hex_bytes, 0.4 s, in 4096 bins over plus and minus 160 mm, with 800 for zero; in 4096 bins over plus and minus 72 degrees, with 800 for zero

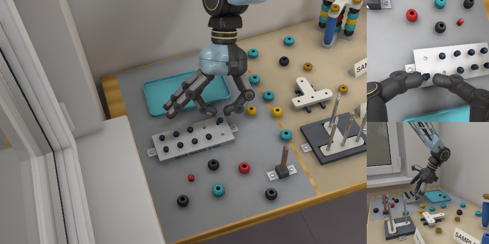R 22 885 721, -9 84 -53, -98 -16 -9, 15, tips 0 -20 158, 30 125 157, 0 18 160, -30 125 156. Base. Camera 1715, -6 78 62, 100 8 0

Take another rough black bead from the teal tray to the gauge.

7CA7F884C5A96F7BDDE71800800800800800800800800800800800800800800800
